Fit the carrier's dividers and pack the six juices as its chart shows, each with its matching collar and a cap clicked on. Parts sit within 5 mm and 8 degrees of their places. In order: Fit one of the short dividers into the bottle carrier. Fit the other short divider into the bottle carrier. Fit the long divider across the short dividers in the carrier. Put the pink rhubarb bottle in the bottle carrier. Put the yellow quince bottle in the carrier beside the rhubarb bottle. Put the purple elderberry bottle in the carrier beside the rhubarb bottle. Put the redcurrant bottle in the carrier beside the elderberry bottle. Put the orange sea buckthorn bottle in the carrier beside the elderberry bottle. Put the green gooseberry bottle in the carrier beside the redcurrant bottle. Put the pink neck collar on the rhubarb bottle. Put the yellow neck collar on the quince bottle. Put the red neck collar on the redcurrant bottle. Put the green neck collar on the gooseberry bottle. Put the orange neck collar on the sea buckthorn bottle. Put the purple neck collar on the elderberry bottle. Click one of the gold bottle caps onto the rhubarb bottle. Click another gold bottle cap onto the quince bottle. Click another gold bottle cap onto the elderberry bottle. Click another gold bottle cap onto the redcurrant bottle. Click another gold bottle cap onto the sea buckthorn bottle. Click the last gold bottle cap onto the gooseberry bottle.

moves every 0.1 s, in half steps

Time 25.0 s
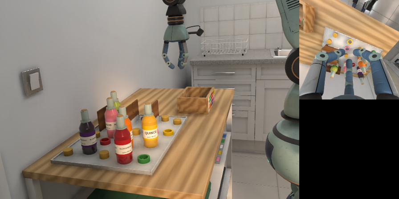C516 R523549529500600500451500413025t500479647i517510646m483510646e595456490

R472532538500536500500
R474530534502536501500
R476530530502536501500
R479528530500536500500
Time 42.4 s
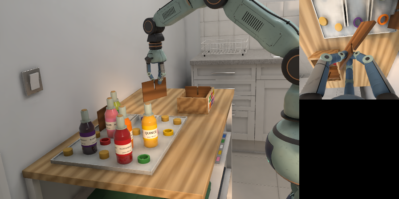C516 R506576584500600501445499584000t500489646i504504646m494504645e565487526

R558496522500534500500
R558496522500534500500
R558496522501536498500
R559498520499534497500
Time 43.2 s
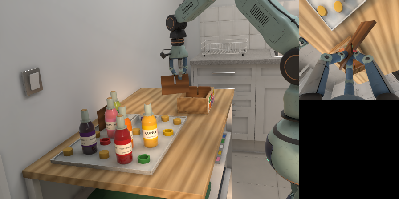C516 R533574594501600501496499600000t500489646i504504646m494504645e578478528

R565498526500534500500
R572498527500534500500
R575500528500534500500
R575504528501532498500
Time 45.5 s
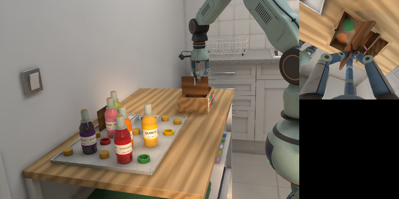C516 R556581603499600500533500595000t500489646i504504646m494504645e588476533

R500514500
R500528500
R500538500
R500544500
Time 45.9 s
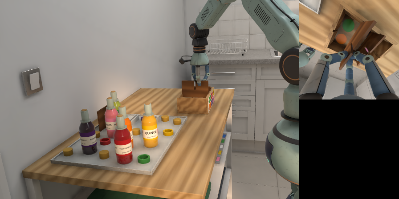C516 R556587603499600500533500595000t500489646i504504646m494504645e587478534

R500548500
R500544500
R500538500
R500526500
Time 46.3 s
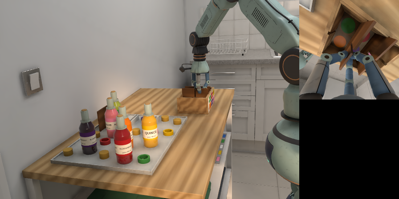C516 R556596603499600500532500595000t500489646i504504646m494504645e586482538

R500514500
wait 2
Rt500523486i475484477m525485479
R500498500t500508496i490494494m509494494
Rt500499500i501500500m499500500
R500496500t500497500i502501500m497501500
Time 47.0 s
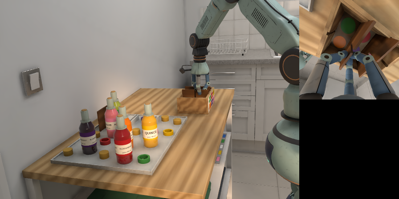C516 R556597603499600500532500595003t500487646i505505646m493505645e585483538

R500478500t500496500i504502500m496502500
R495460497502498501500t500499499i504502499m498501500
R464456491503488504500t500493500i510505500m493504501
R431462486504478506500t500495500i510504500m493504501
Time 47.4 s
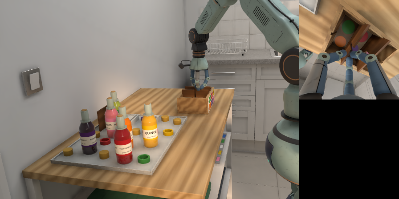C516 R553590602497600502529499596012t500483646i510507646m489507645e585480535

R410474482505470507500i508503501m493503501
R408484483505466507500
R410490482507464508500
R417494483507464508500
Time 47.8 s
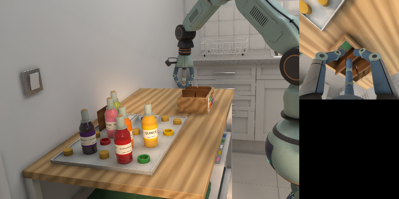C516 R533586598491600505505496600025t500479646i517510646m483510646e579480531

R422494486510466507500m499501500
R424496487510466507500i501500500
R428494487510466507500
R428496487510466507500
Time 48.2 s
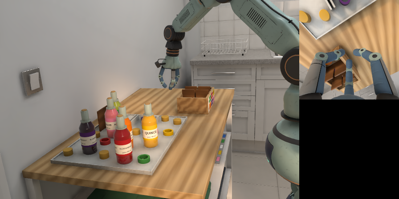C516 R517585595485599509479488597026t500479646i518510646m482511646e574482529

R428496487510466507500
R431496486513466506500
R431494486513466506500
R431494486513466506500
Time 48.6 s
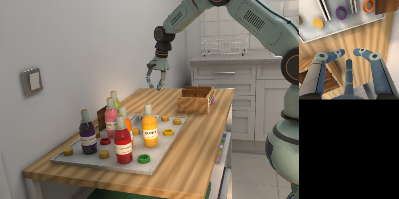C516 R501584592478597512455479587026t500479646i518510646m482511646e568485527

R430496488513466504500
R428496487513466504500
R428496487513466504500
R428496487515468505500
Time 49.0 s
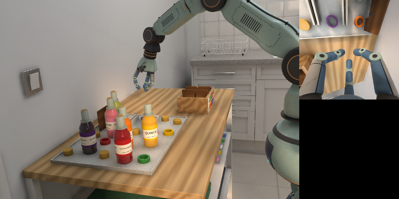C516 R485583590472595515435470570026t500479646i518510646m482511646e562490526

R423494484516468504500
R420494485516468504500
R414496484518468504500
R410498482518468504500
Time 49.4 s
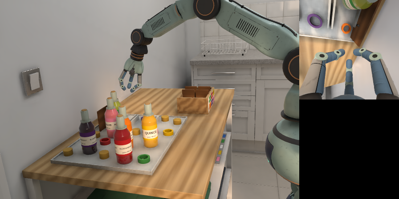C516 R467581586466592519422461548026t500479646i518510646m482511646e555497524

R412506483517470502500
R419514487514476503500
R451522491508486502500
R484524496504494502500
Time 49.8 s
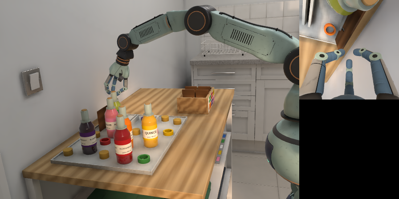C516 R451584583462590522415456530026t500479646i518510646m482511646e547509524

R498516499
R500506500
R500502500
hold
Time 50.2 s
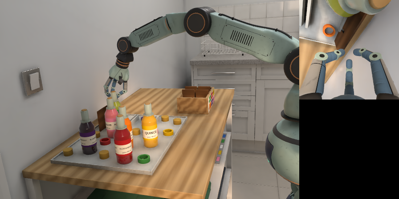C516 R451587583461589522415456529026t500479646i518510646m482511646e547510524

hold
R500510500
R500522500
R500532500
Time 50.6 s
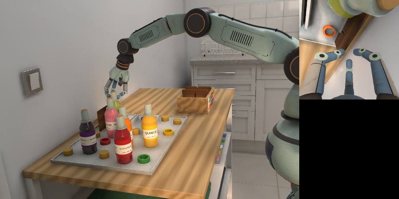C516 R451589583461589522415456529026t500479646i518510646m482511646e546510524

R500536500t500504500i496498500m504498500
R500532500
R500522500t500504500i496498500m504497500
R503510499t500504500i496498500m504497500
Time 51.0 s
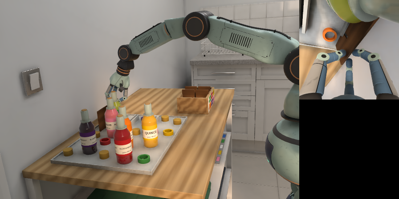C516 R451595583461589522415456529019t500483646i515509647m485509646e545513524

Rt500504500i496498500m504497500
Rt500504500i496498500m504498500
Rt500499500i496497500m505497500
Rt500499500i495497500m505497500
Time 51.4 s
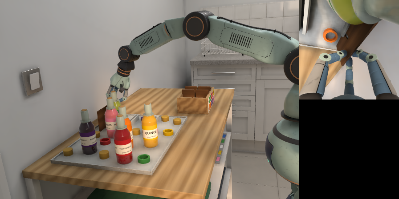C516 R451596583461589522415456529012t500485647i511507647m489507647e545513524

Ri495497500m505496500
Ri495497499m506496499
Rm504497499
Rt500513494i485491490m515491489
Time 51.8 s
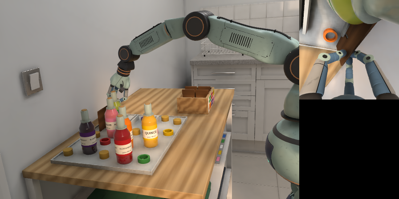C516 R451595583461589522415456529007t500483647i507505647m493505648e545513524

Rt500524486i473484477m527484476
Rt500531479i466480465m534480464
Rt500529480m533480466
hold
R497496501
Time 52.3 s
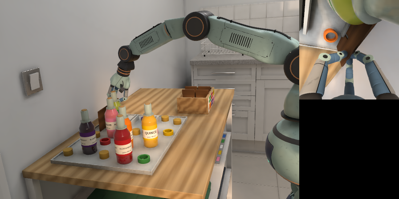C516 R451596583461589522415456529001t500487645i505504645m496504646e545513524

R497480501t500528482
R500458500
R504430504501500498500
R512410512499500497500
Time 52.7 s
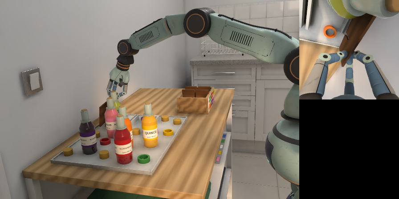C516 R451587583462590522415456529000t500487645i505502645m496503645e547510524

R529410528497500496500t500528481i467482468
R543418544497500496500
R558438558498500495500
R567458567498500495500
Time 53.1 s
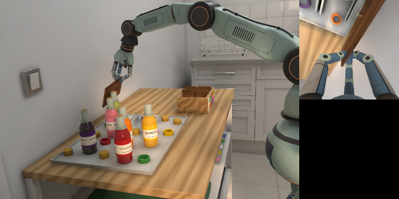C516 R460570592464591521413459529000t500486645i505502645m496502645e552504527

R571474573496500494500
R574484575497500492500
R576492571497500492500
R580494569498500495500
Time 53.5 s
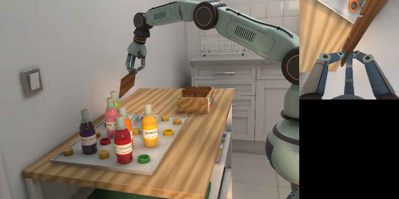C516 R477565608469593519411465530000t500486645i505502645m496502645e558505536

R583496561499500493500
R589494555497500492500
R592494548497500492500
R595494543497500492500
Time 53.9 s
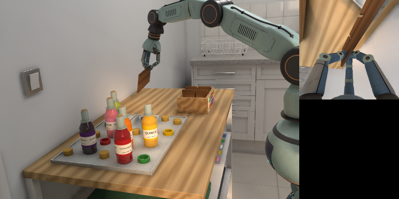C516 R496565621474595518410470530000t500486645i505502645m496502645e566502542

R599492534497500492500
R600494523497500492500
R604494516497500492500
R605494510497500492500
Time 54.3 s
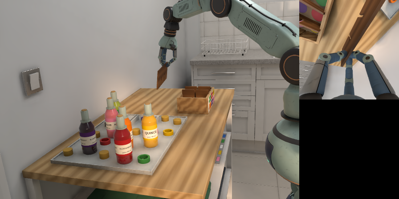C516 R518563627479597516408475531000t500486645i505502645m496502645e576493543

R604494502496500494500
R604496498496502494500
R605500496499502493500m532482468
R602508497499500493500
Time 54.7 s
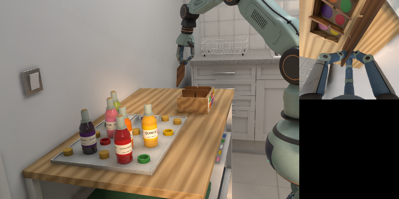C516 R542563627484598515407480532000t500486645i505502645m496502645e587483540

R592522499498500495500
R574534499497500496500
R545536500497500496500
R513528500
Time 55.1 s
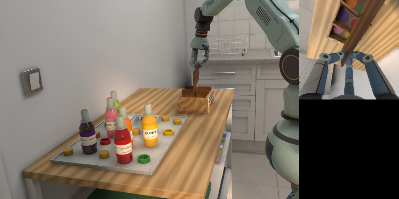C516 R558569627486598513407483532000t500486645i505502645m496503645e593480540

R501518498
R498508499
hold
hold
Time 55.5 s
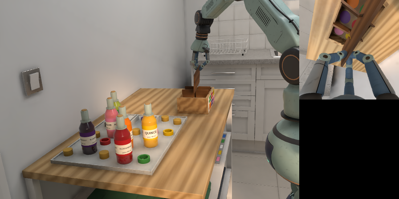C516 R558571626487598513407483532000t500486645i505502645m496503645e592481540

hold
R497504501493506496500
R496508503488512492500
R496518504490510493500
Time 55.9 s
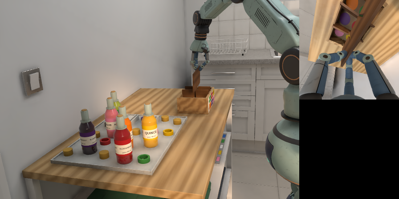C516 R557572626490599509408487536000t500486645i505502645m496502645e591484542

R498524504495506497500
R500524500
R500520500
R500510500
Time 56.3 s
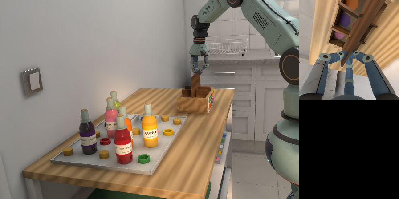C516 R557577627492599507409489539000t500486645i505502645m496502645e590487545

R500504500
R500500500
hold
hold
R500502500
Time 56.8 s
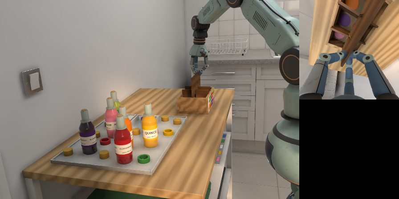C516 R557578627492599507409489539000t500486645i505502645m496502645e590487545

R500504500
R500508500497498501500
R500510500
R499510502500500500500
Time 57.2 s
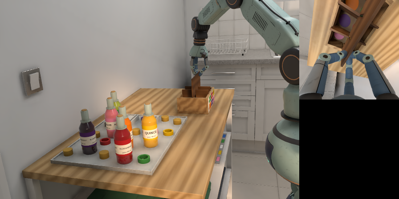C516 R557580627491599506408489538000t500486645i505502645m496502645e590488545

R500510500
R500512500
R500512500
R500510500
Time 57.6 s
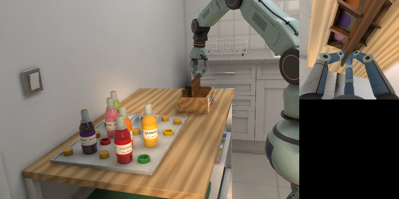C516 R557582627491599507408489539000t500486645i505502645m496502645e589489546

R500510500
R500510500
R500510500
R500510500
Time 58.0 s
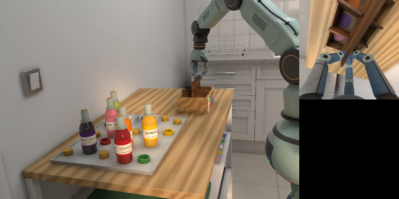C516 R557584627491599507408489539000t500486645i505502645m496502645e589489547

R500508500
R500504500
hold
hold
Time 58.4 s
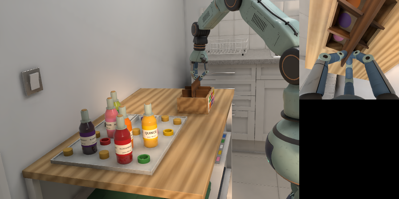C516 R557585627491599507408489539000t500486645i505502645m496502645e589490547

R500512500
R500526500
R500538500
R500540500
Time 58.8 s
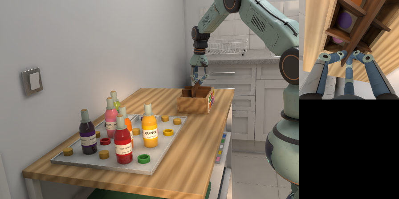C516 R557592627491599507408490539000t500486645i505502645m496502645e589492548

R498534499
R500524500
R500514500
hold
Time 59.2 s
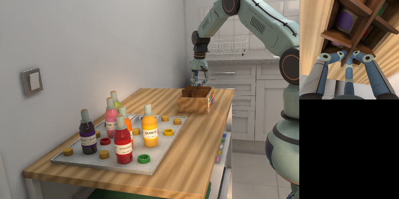C516 R557596627491599507408489539000t500486645i505502645m496503645e588494550

hold
R500500500t500522487i474486478m526485478
R500498500t500508496i490495494m510494494
Rt500499500i501500500m499500500
R500496500t500497500i502501500m498501500
R500480500
R496460496t500501499i499500499m501500499
